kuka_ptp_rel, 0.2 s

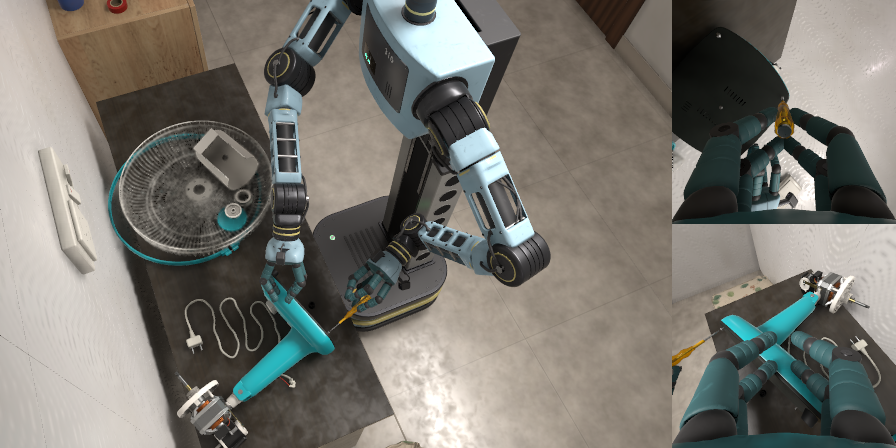R joints 55 -17 -85 54 -137 38 -74, 462 291 969, 32 63 -70, 88 -47 -1, 14, tips 19 -15 131, 19 15 131, -19 15 131, -19 -15 131. L joints -21 67 -59 119 -67 -86 -4, 311 358 937, 90 39 -22, -16 74 66, 8, tips 18 11 131, 19 -13 131, -19 -5 130, -19 5 130. Torso joints 835. Camera 596 772 2234, -22 -42 -88, -92 39 4

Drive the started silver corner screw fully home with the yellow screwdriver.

R: GRIP(13.9)
L: PTP_REL {A1 0.09, A2 0.06, A3 0.08, A4 0.03, A5 0.14, A6 0.10, A7 -0.05}
L: GRIP(0.0)
